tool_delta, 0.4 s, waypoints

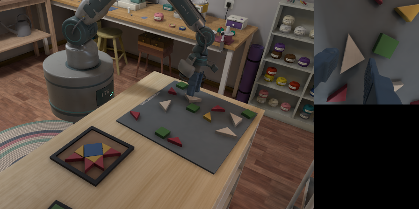R 188 616 998, -12 98 -19, -50 -22 -84, 47. Base. Camera 676, 4 57 82, 100 -6 0

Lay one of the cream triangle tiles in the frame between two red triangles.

R501498529501501498500 B500500500
